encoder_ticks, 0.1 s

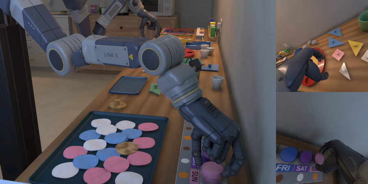R joints 23 60 10 35 -4 -57 -10, 688 -479 57, 1 -3 -100, 94 -34 1, 41, tips 15 16 125, 24 72 126, 7 72 126, -10 43 56, -22 42 51. L joints 77 32 -30 110 31 -100 -10, 381 480 143, 0 0 -100, -94 -35 0, 49, tips 15 -15 124, 24 -79 125, 6 -79 125, -10 -40 66, -21 -39 60. Torso joints 546. Base. Camera 650 -976 384, -21 91 -35, 98 22 -1
2306,2733,2167,2444,2003,1400,1930,41,15,16,125,24,72,126,7,72,126,-10,43,56,-22,42,51,2929,2407,1703,3304,2402,912,1938,49,15,-15,124,24,-79,125,6,-79,125,-10,-40,66,-21,-39,60,546,0,0,2048

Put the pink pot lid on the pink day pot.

2303,2721,2167,2487,2004,1369,1929,50,15,12,125,24,78,126,7,79,126,-10,42,58,-22,42,54,2929,2407,1703,3304,2402,912,1938,49,15,-15,124,24,-79,126,6,-79,126,-10,-40,65,-22,-39,59,546,0,0,2048
